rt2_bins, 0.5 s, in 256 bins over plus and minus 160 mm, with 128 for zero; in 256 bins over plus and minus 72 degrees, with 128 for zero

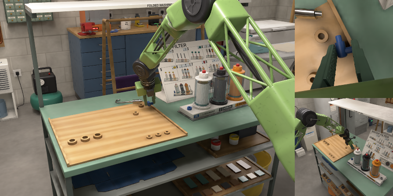R 1025 164 34, 38 -18 -91, -7 -98 16, 28. Base. Camera -223 540 592, 89 -26 -38, -28 -96 0

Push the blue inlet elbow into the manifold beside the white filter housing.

0 111 129 131 134 160 107 214 128 128 128
